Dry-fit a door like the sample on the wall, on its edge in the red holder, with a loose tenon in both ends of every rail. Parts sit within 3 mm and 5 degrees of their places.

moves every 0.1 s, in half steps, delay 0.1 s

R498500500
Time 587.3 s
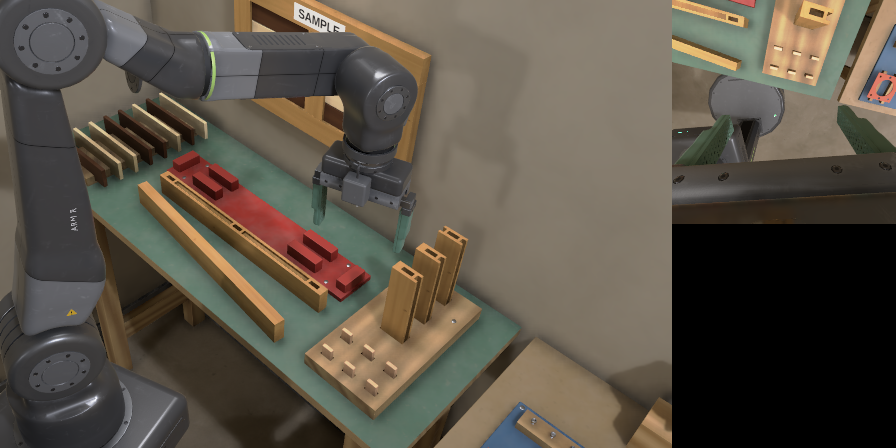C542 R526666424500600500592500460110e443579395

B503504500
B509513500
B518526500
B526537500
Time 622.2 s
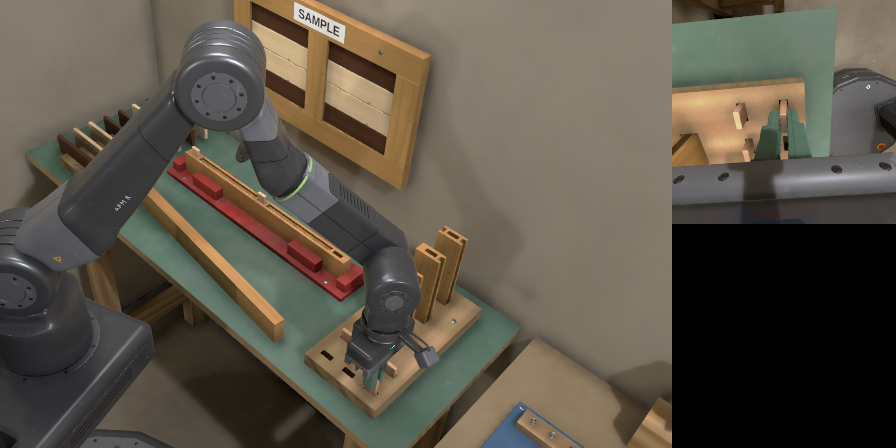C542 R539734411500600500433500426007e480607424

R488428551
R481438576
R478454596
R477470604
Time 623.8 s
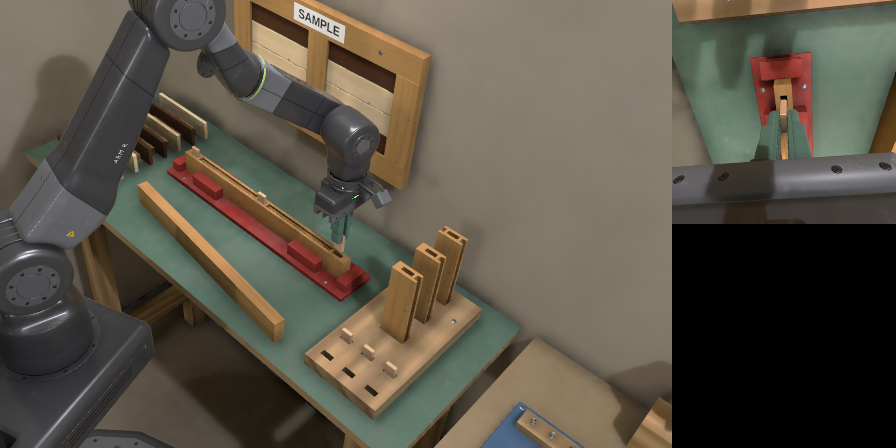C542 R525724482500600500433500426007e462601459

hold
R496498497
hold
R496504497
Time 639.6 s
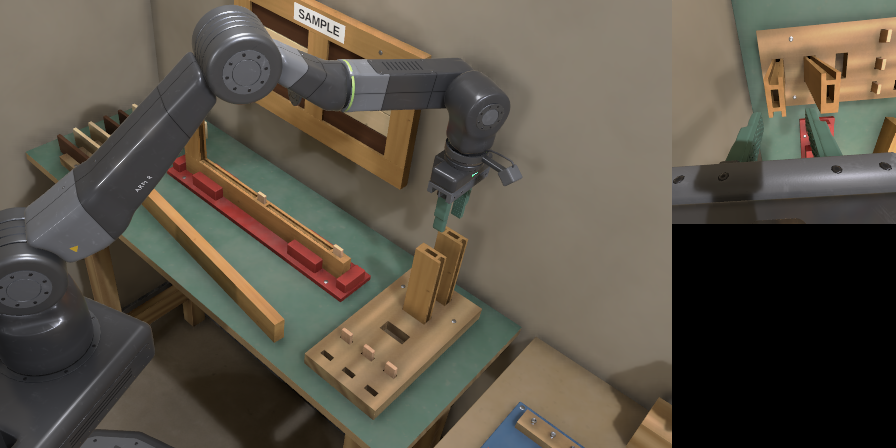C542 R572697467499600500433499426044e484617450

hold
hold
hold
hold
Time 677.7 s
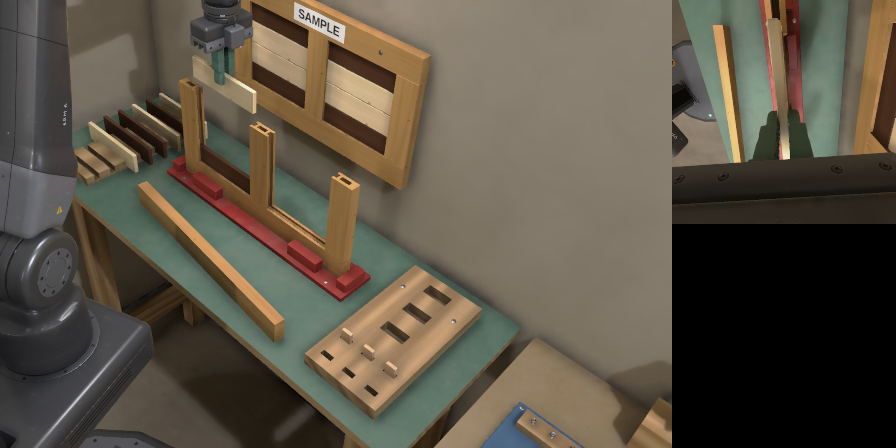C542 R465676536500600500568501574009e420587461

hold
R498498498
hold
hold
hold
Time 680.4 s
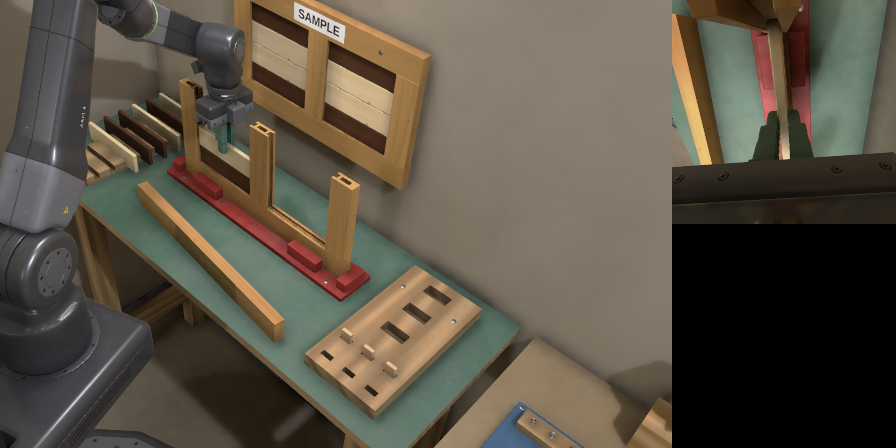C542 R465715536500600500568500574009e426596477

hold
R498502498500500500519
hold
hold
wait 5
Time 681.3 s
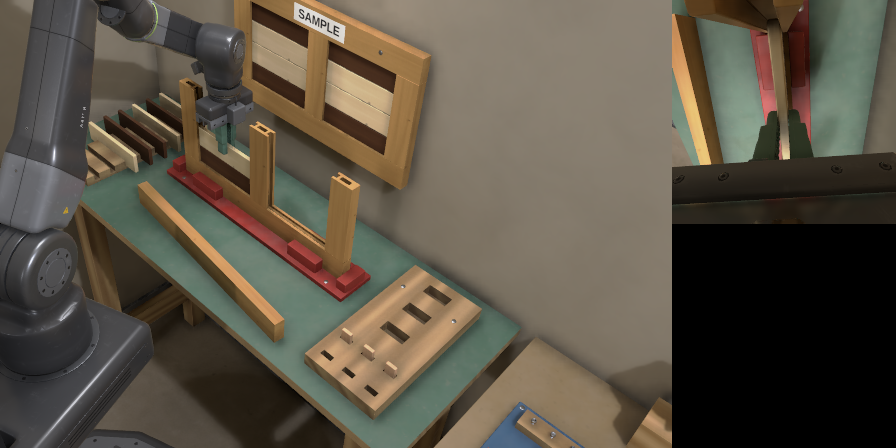C542 R465716536500600500568500574015e427596478

hold
hold
hold
hold
R500474498
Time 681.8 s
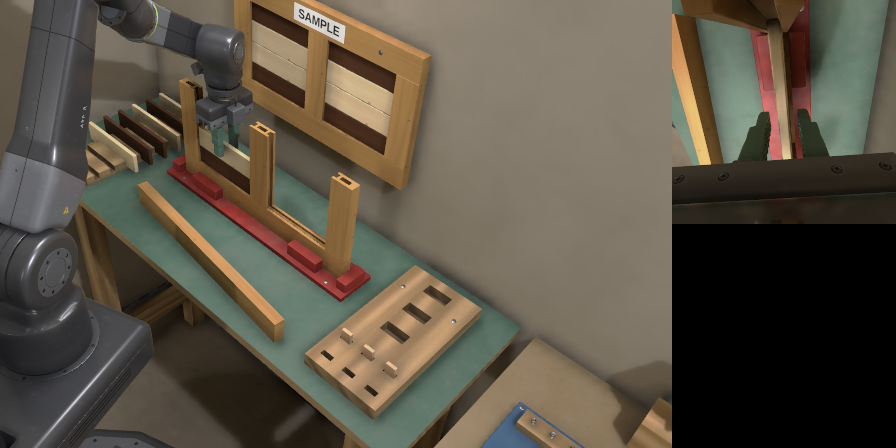C542 R465716536500600500568500574028e427596478

R498446498
R494418501
R487404506
R474400510
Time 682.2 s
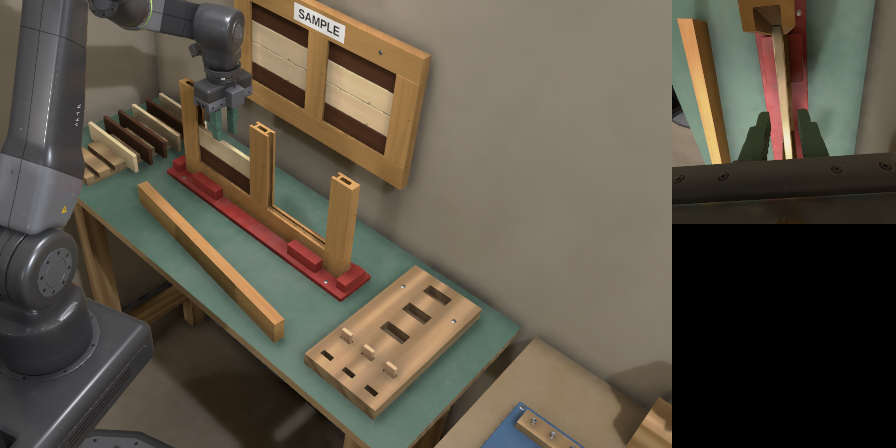C542 R464700537500600500568500574028e423591470

R459406517
R439422526
R424438532
R413458536
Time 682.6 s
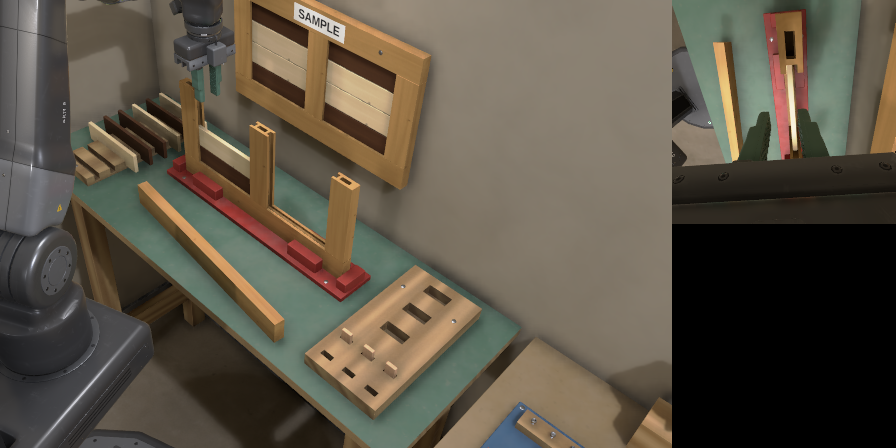C542 R452684542500600500568500574028e417588465

R406474539
R402490543
R402498543
R402502543
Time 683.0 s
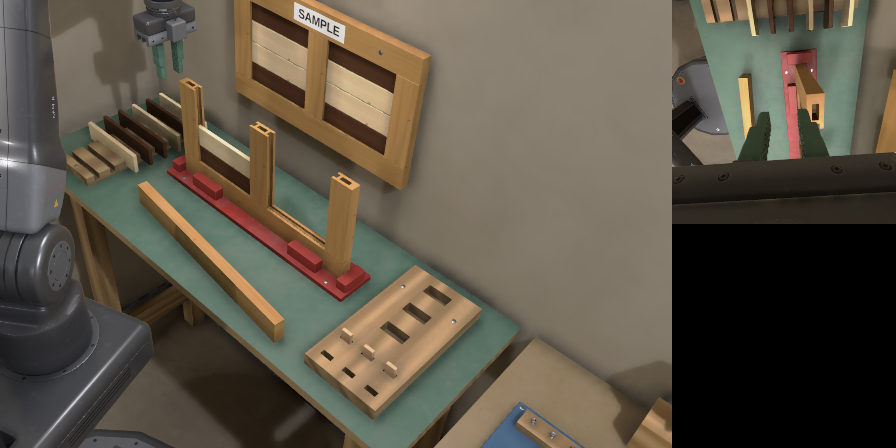C542 R431680552501600500568500574028e409589468

R404506541
R406518539
R411532538
R419552533
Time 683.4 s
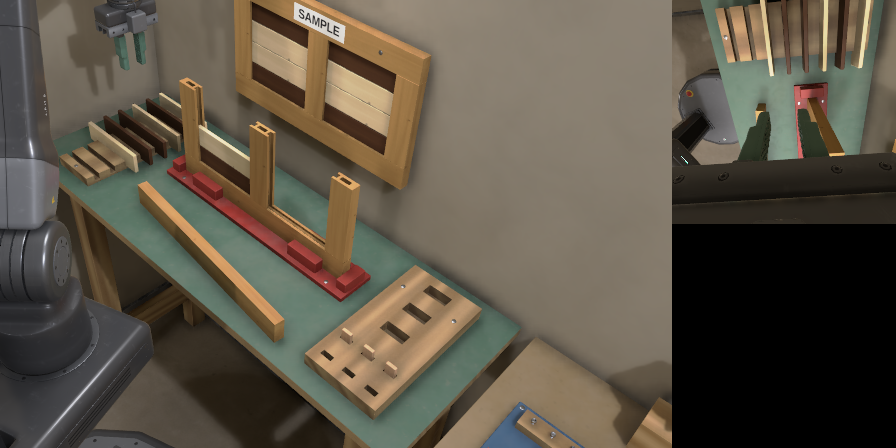C542 R411684561501600499568500574028e401593475

R430568529
R445582523
R459592517
R472600510
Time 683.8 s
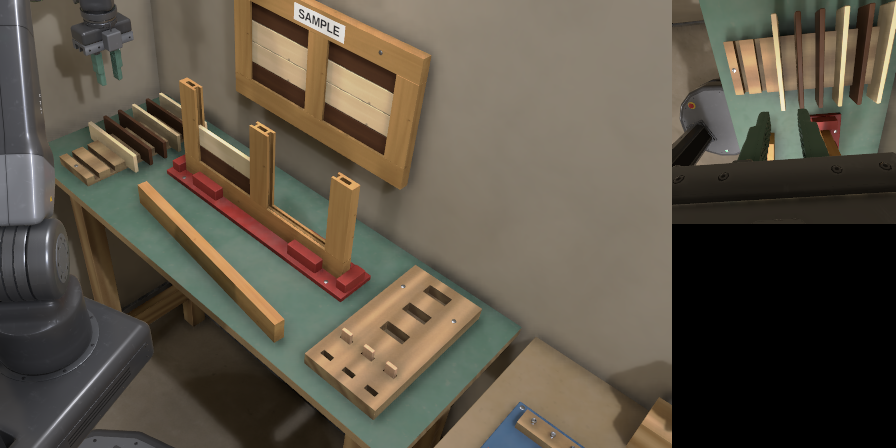C542 R398702567500600499568500574028e395600485

R481602507
R488600502
R492596501
R496578499
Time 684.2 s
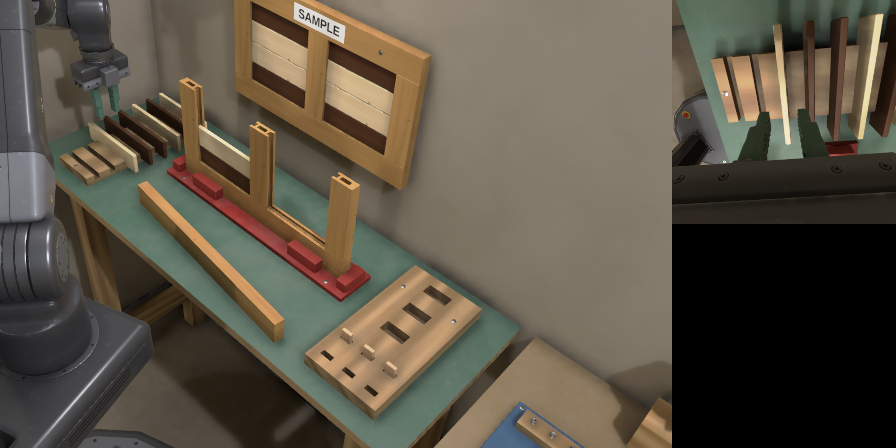C542 R395724568500600499568500574028e392609495

R498554498
R500526498
hold
hold
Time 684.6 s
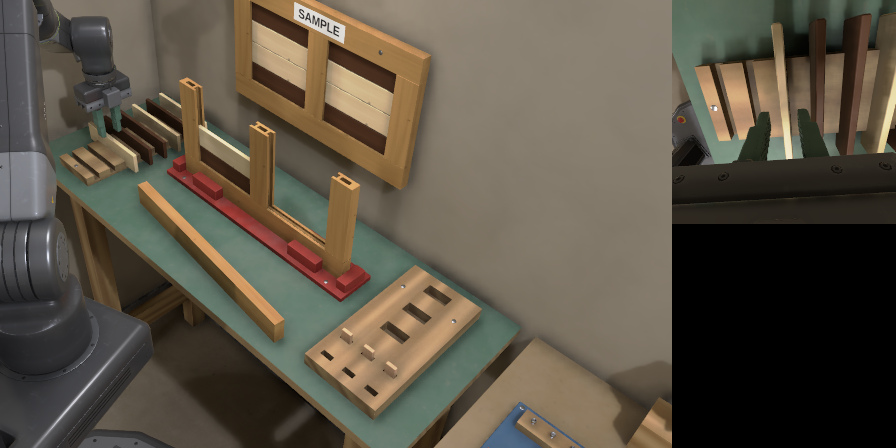C542 R395732568500600499568500574028e391612498

hold
hold
hold
R502496498
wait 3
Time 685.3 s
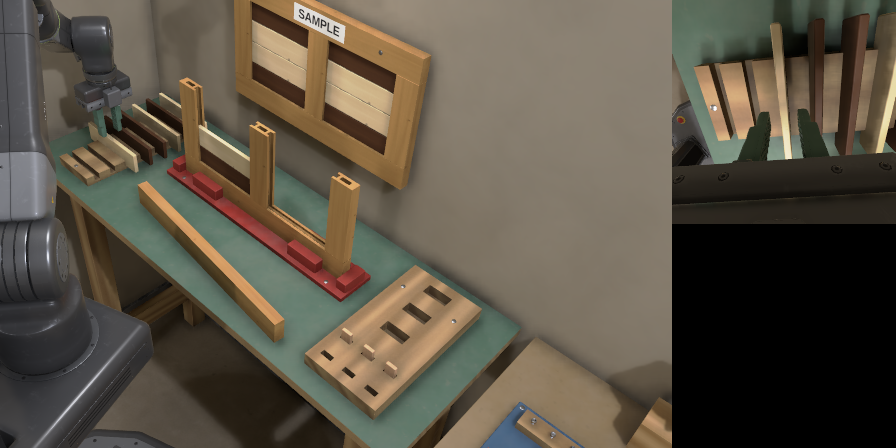C542 R395731568500600500568500574028e392612498

R500518498
R500536498
R500540498
R501532496500500500472
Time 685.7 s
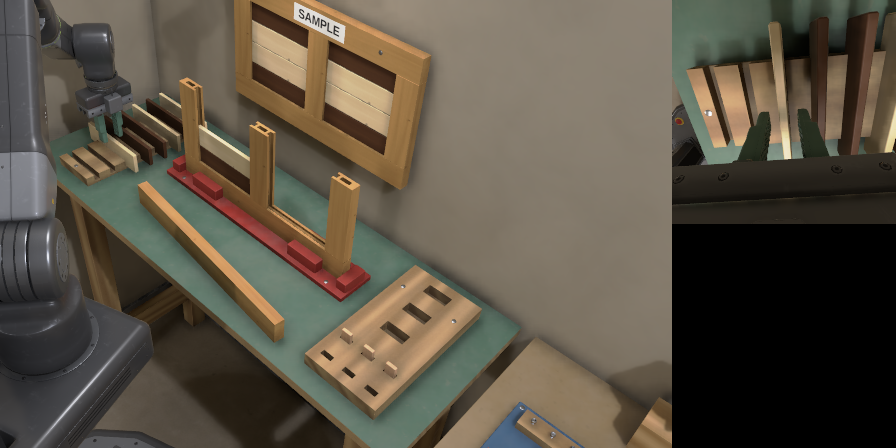C542 R395737568500600499568500574028e391615501

R501518496
hold
R502500498
hold
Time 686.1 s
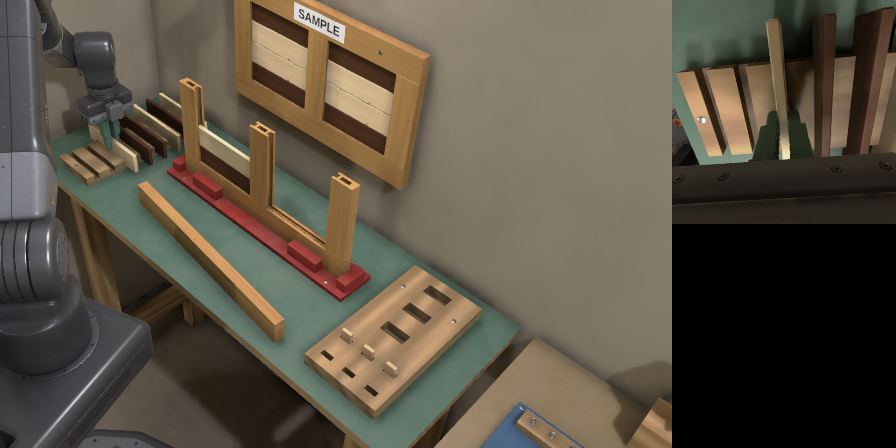C542 R395740568500600500568500574009e391616502

hold
hold
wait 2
R500482498
R500464498
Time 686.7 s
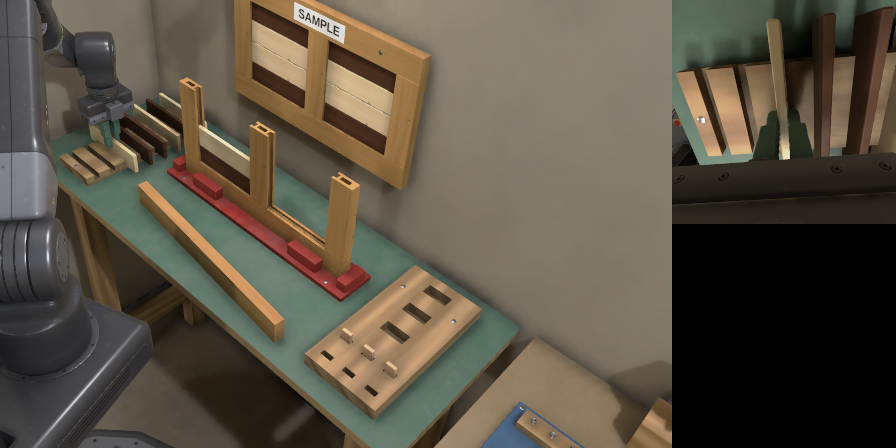C542 R395739568500600499568500574009e391616501

R503440496
R505420497
R509404493
R516396490
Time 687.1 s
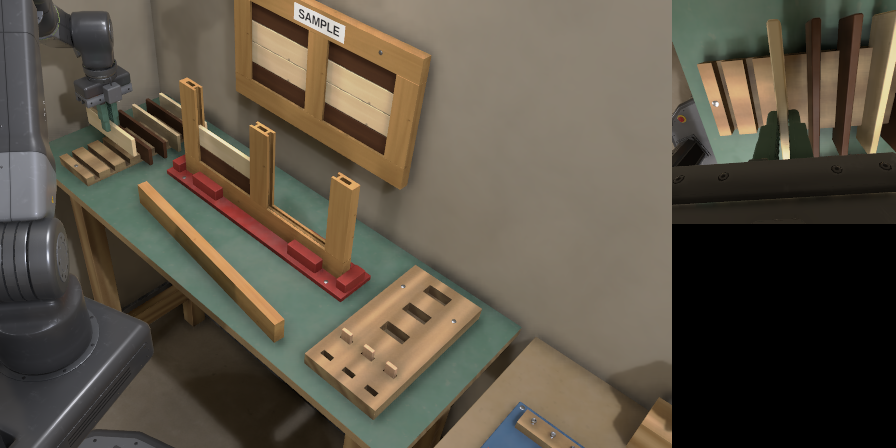C542 R396723568500600500568500574009e393608494

R524394488
R535396484
R546404477
R555410473
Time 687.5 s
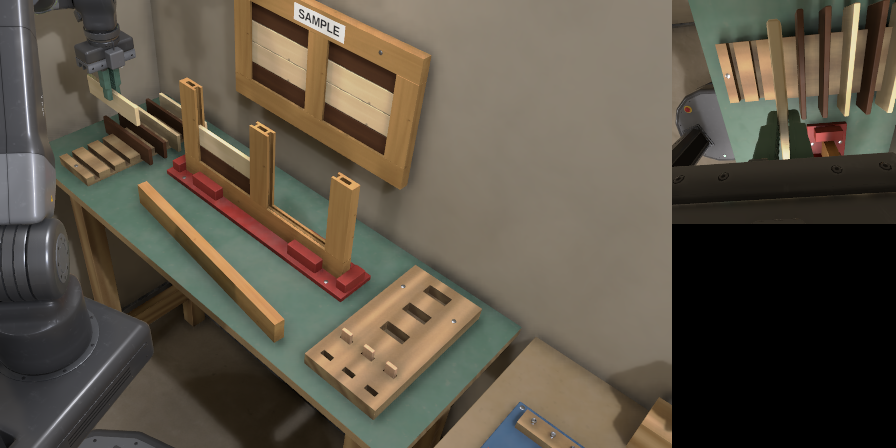C542 R401704565500600500568500574009e396601486

R566420468
R575428464
R584440459
R588448458
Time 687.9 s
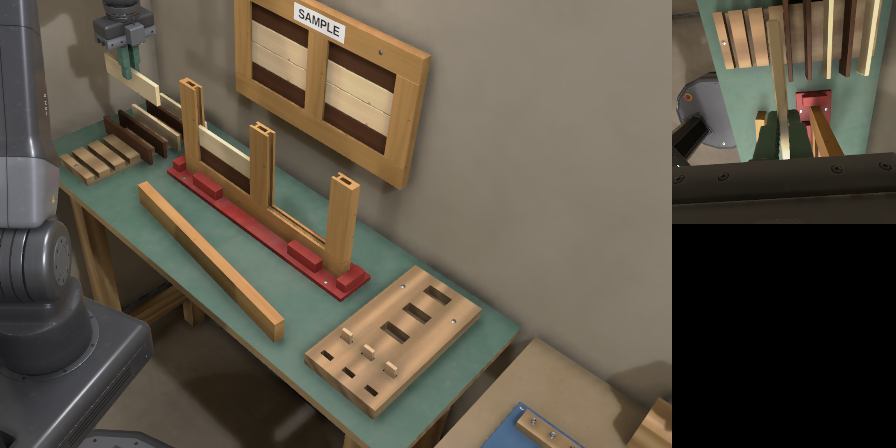C542 R418686558500600500567500574009e405591473

R590454458
R590454458
R590454456
R592456456
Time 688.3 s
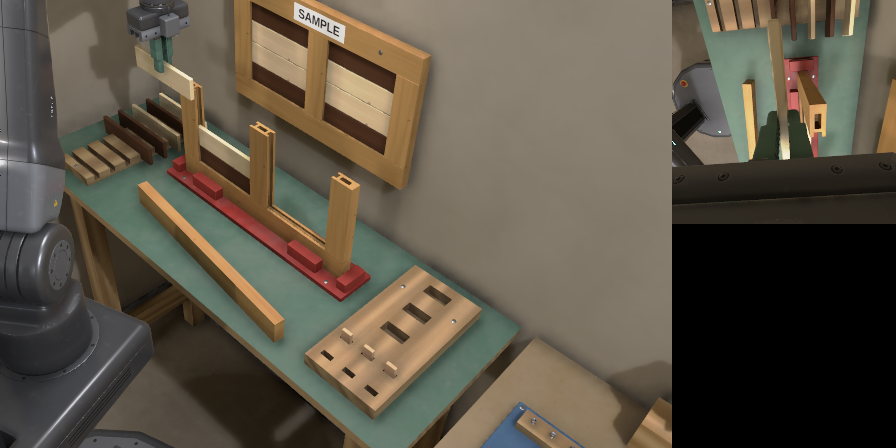C542 R438677549500600500568500574009e411588465

R592462456
R594470457
R590492456
R582516459
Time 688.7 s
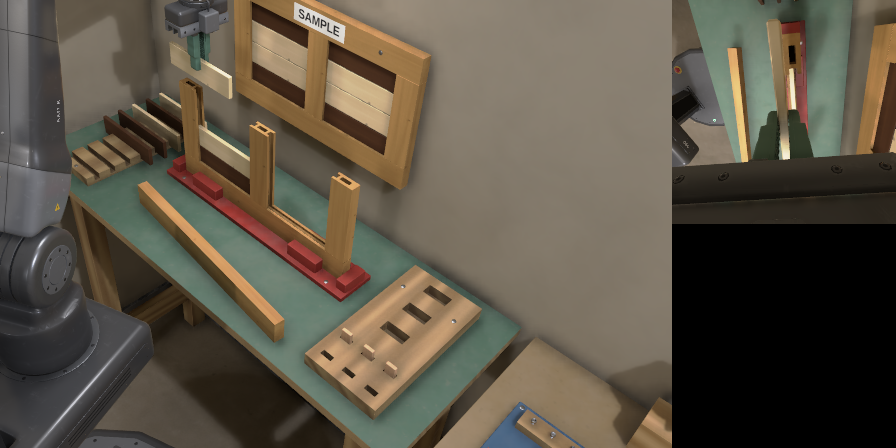C542 R458671540500600500568500574009e418586461

R555534473
R527540486
R505526495
R498508498
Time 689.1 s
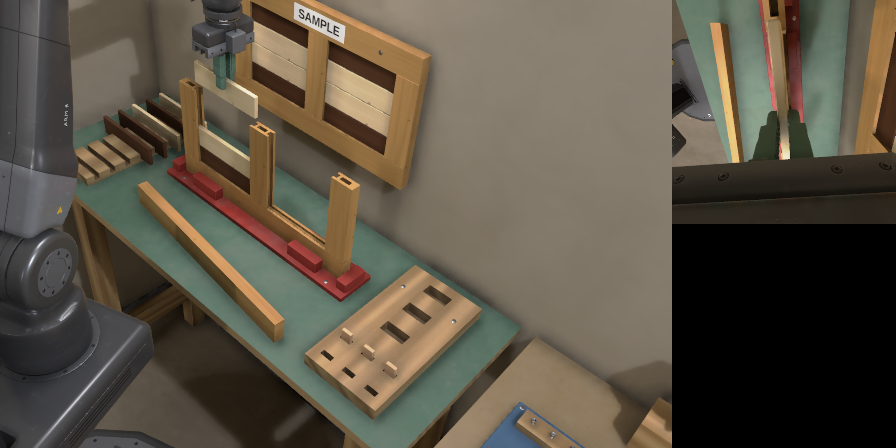C542 R465678536500600499568500574009e421587462

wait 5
R498498498
hold
hold
R498504498
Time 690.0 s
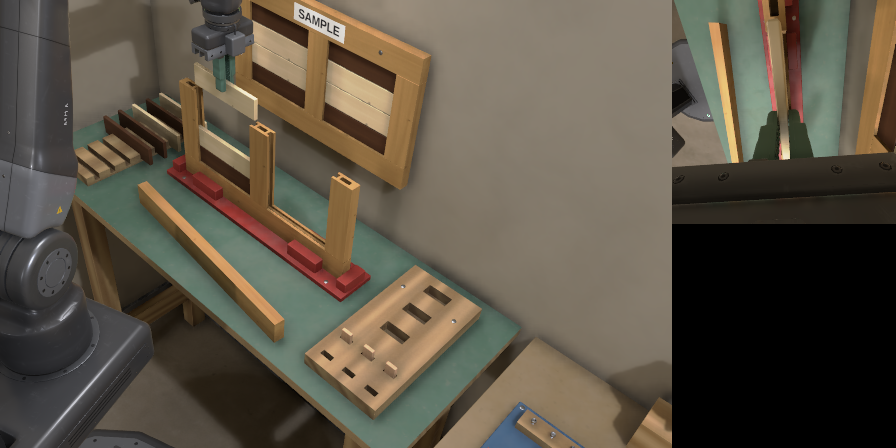C542 R465678536500600500568500574009e421587462

R496508497
R496512497
R498512498
R500514498
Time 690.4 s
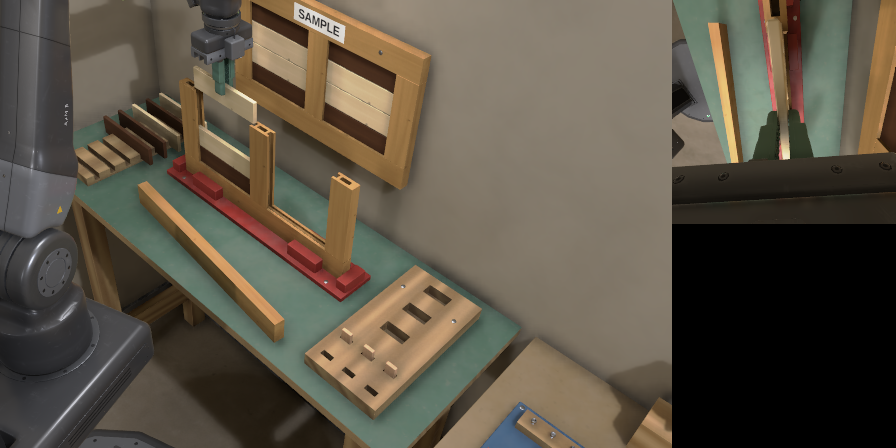C542 R465681536500600500568500574009e421587463

R500522498
R498540498
R498554498
R498564498
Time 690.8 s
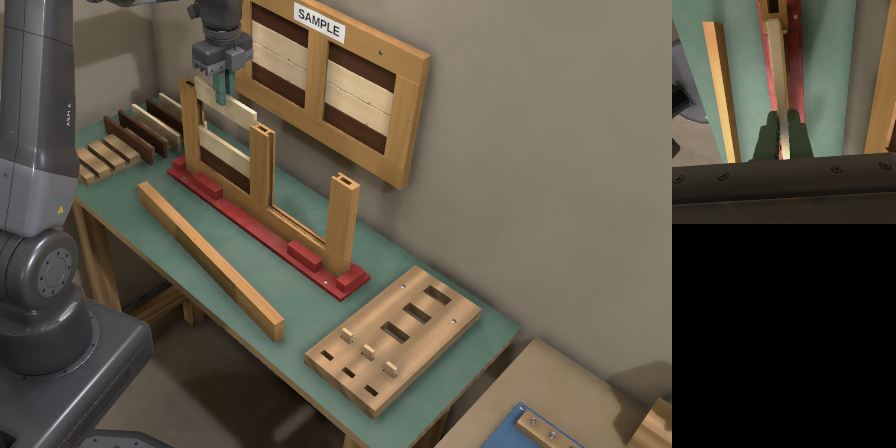C542 R465689536500600499568500574009e422589466

R499566496
R500556498
R500540498
R498526498
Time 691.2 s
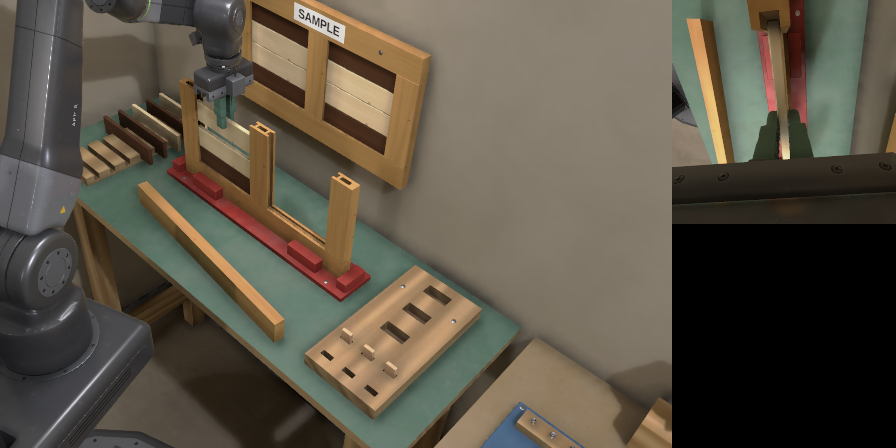C542 R465702536500600499568500574009e424592471

R498516498
hold
R498502498
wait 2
R500502498500500500519
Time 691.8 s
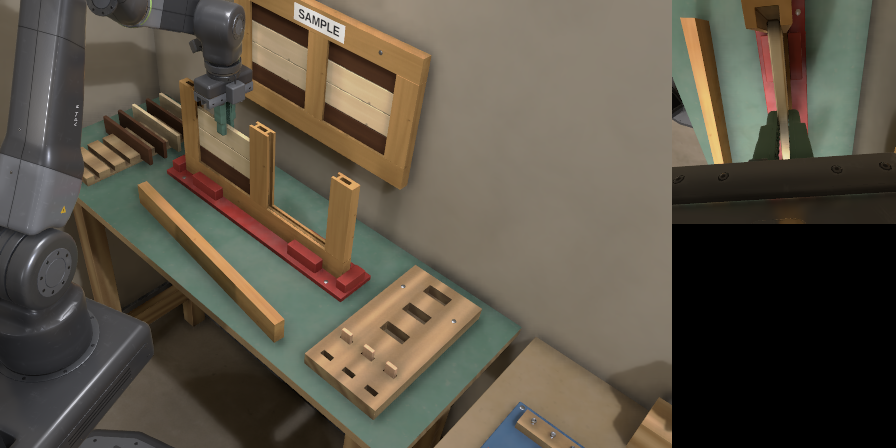C542 R465704536500600500568500574009e424592472

hold
hold
hold
hold
hold
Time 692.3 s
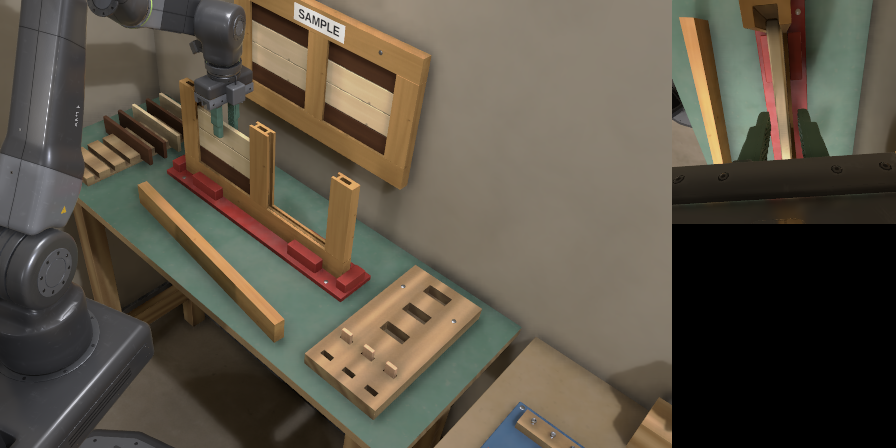C542 R465704536500600500568500574028e424593472

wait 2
R498474498
R496446499
R489420504
R480408511
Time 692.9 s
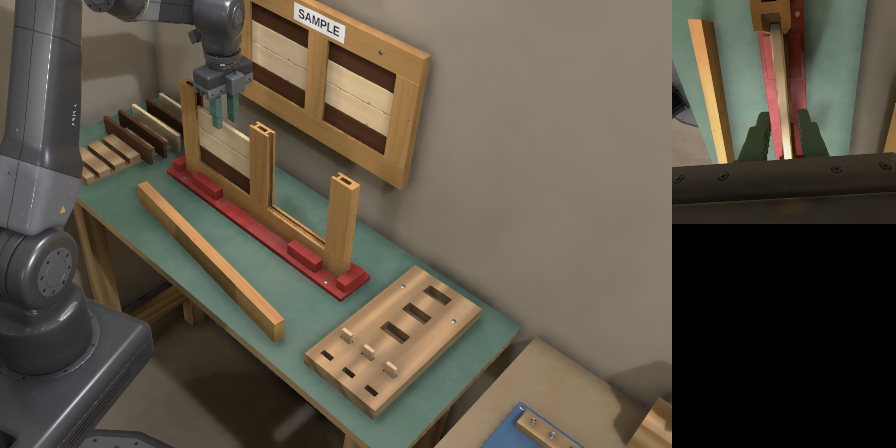C542 R464694537500600500568500574028e422590467

R460412524
R437430536
R421456548
R412480552
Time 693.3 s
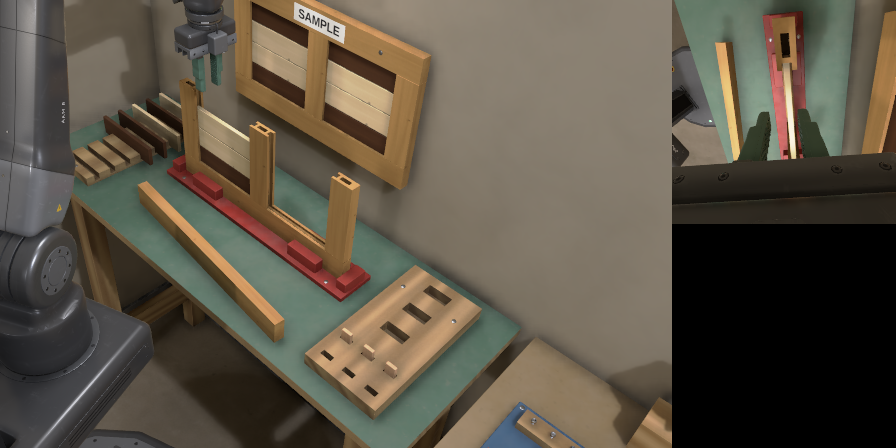C542 R452679544501600500568500574028e417588465

R410500554
R410510554
R410516554
R410520552
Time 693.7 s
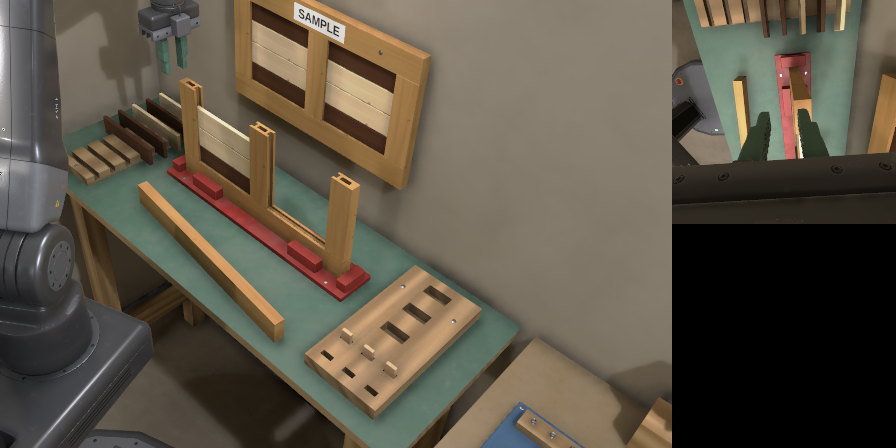C542 R433681556501600499568500574028e410591472

R413526550
R415534549
R421550546
R430564541
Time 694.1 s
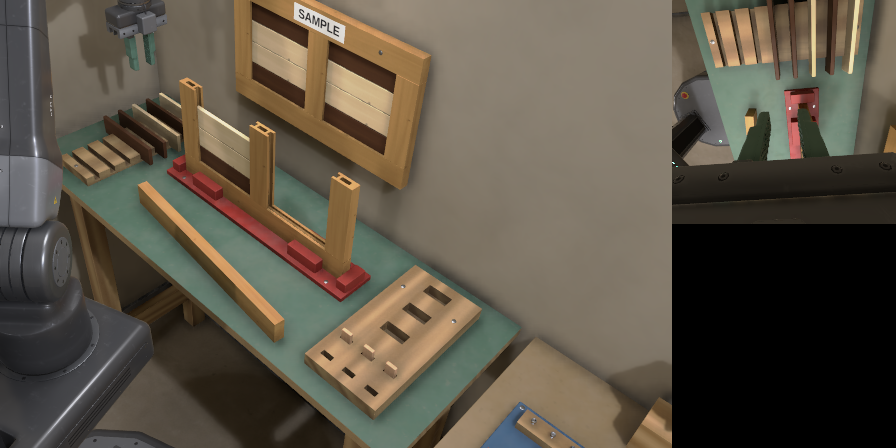C542 R415689567501600499568500574028e403597482

R444578533
R455588527
R466596519
R475598514
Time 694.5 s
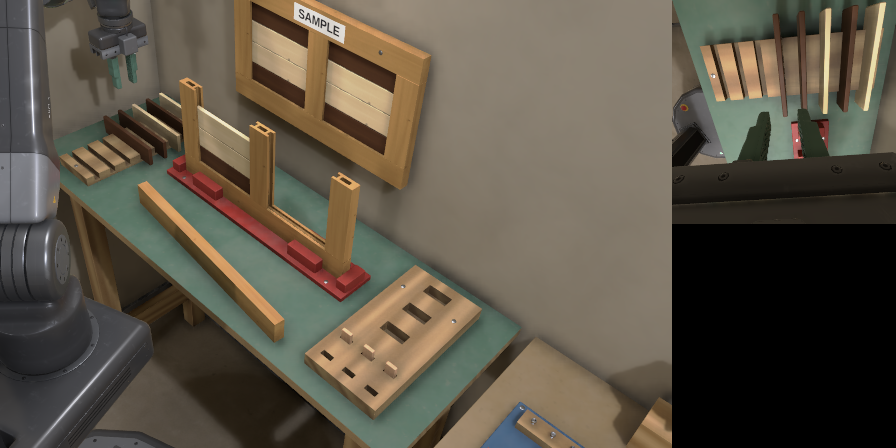C542 R404708574501600499568500574028e397606493

R483600507
R489596502
R496578499
R500554500
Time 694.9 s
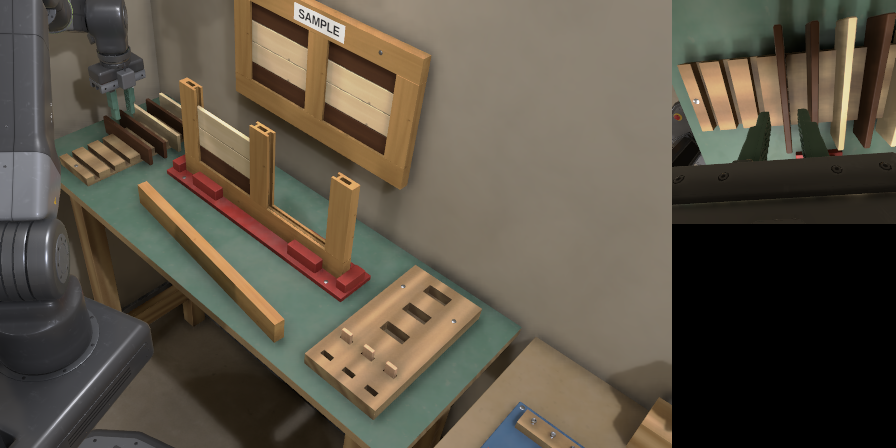C542 R401728576500600499568500574028e395615501

R500528498
hold
hold
hold
hold
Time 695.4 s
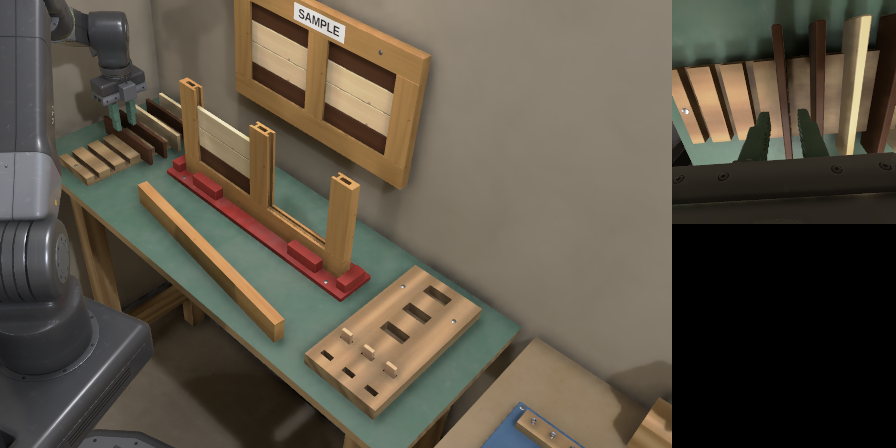C542 R401731576500600500568500574028e395616502

hold
R502498498
R505498497
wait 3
R500514498
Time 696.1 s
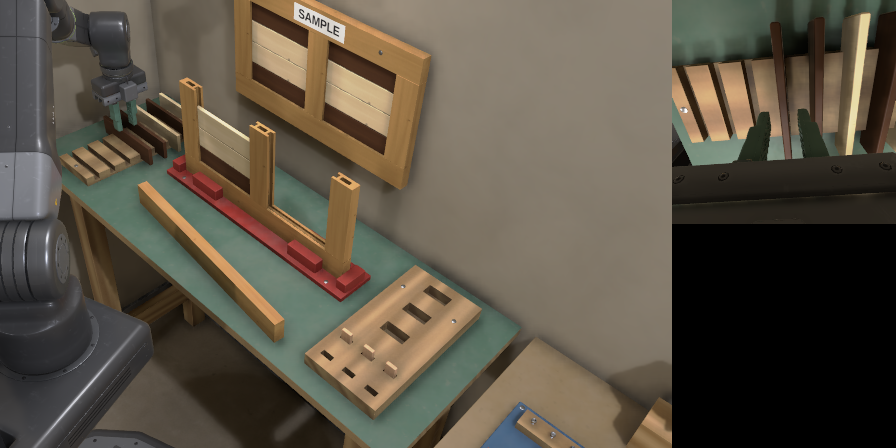C542 R402731576500600500568500574028e395616502

R500532498
R500538498
R500530498502500500472
R501518496
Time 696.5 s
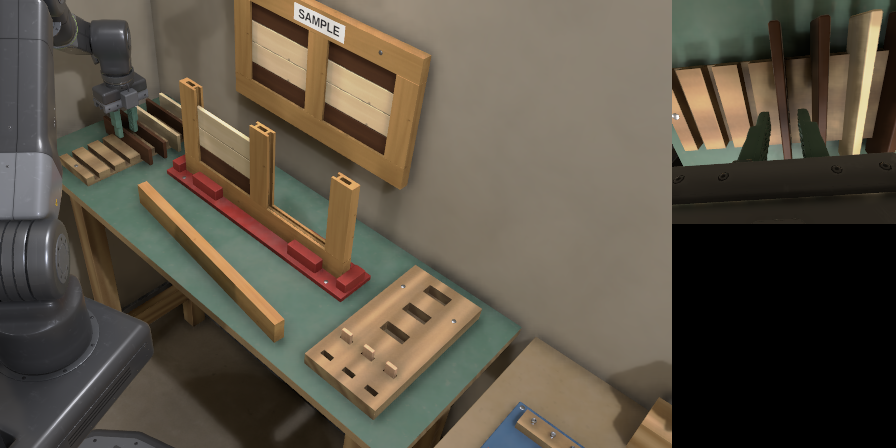C542 R402737576500600499568500574028e395619505

hold
hold
hold
hold
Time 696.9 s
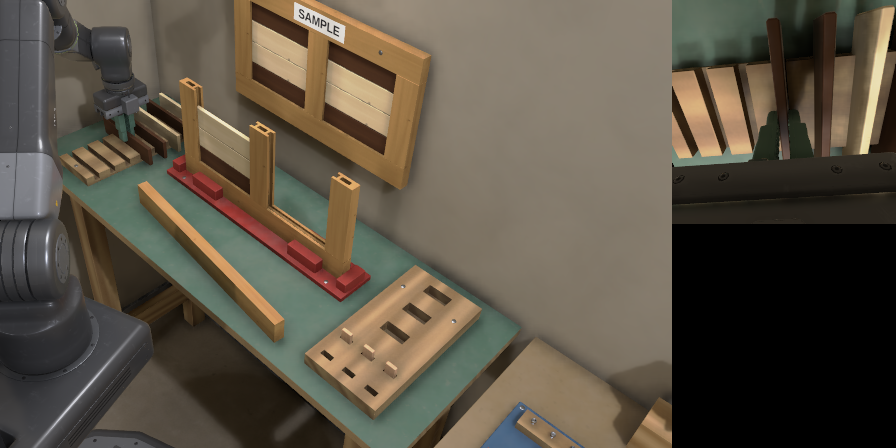C542 R402740575500600500568500574009e395620505

hold
R500482498
R500462498
R502438498
R503422496
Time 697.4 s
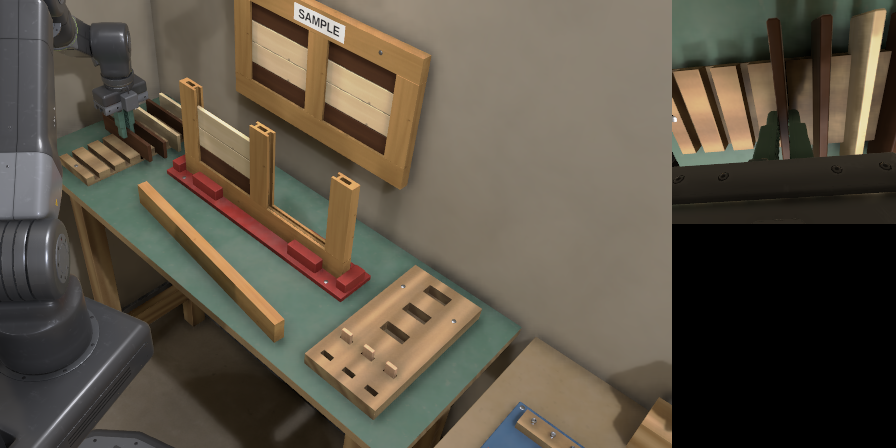C542 R402736576500600500568500574009e395618504

R505404495
R507394493
R513390492
R518390489
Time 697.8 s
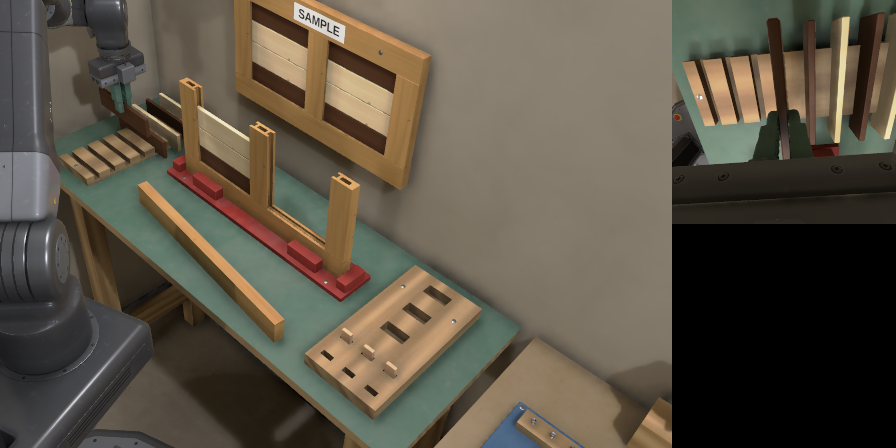C542 R402717575500600501568499574009e396609496

R523392484
R530396479
R543402473
R554410466
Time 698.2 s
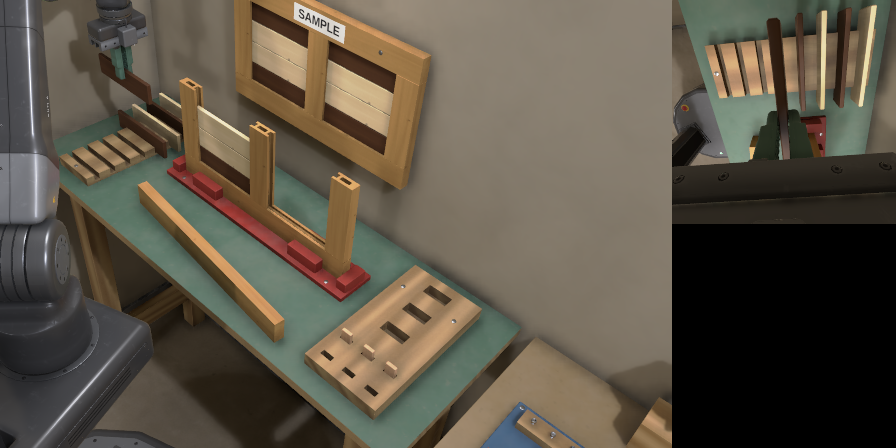C542 R408692571500600501568499574009e401598484

R566424456
R577442450
R586462445
R591478442
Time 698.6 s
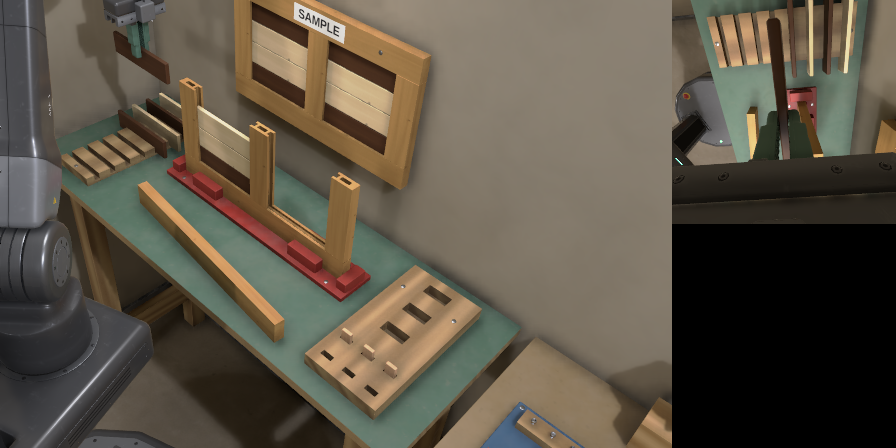C542 R423677562500600501568500574009e407592473

R593486440
R593488440
R593492440
R593494440
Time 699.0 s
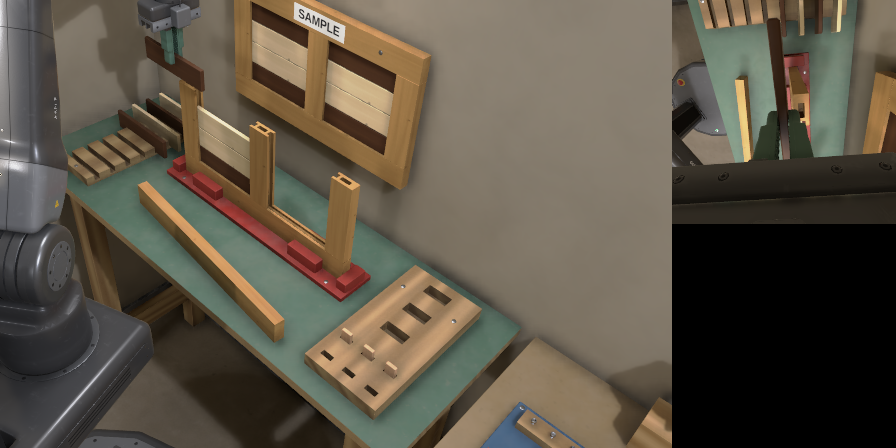C542 R443674550500600500568500574009e414588465

R591500442
R586508445
R564518458
R539522472
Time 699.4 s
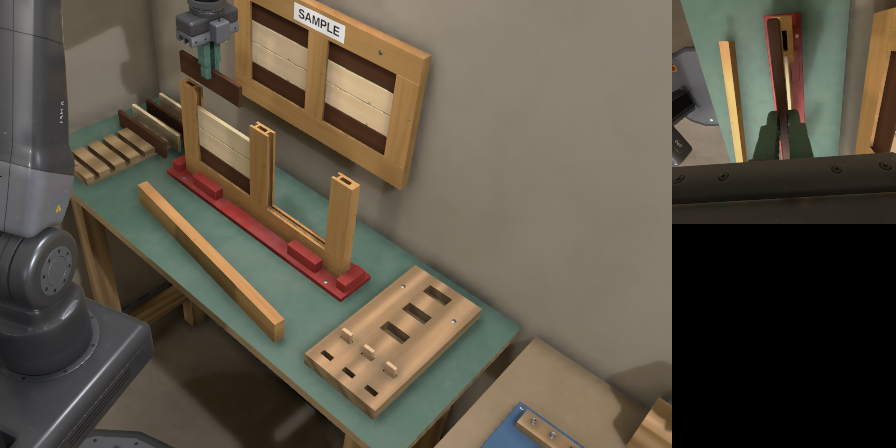C542 R462676538500600500568500574009e420587461

R516516486
hold
R498498498
hold
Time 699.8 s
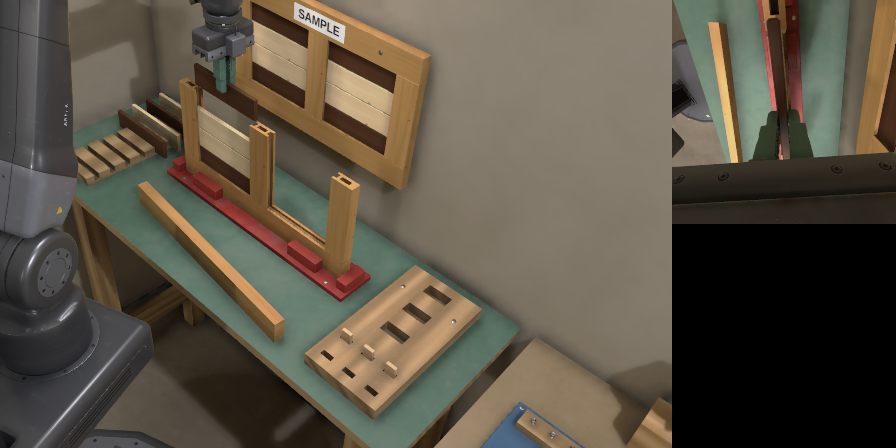C542 R465679536500600500568500574009e421587461

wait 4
R498500500
hold
R498498498
hold
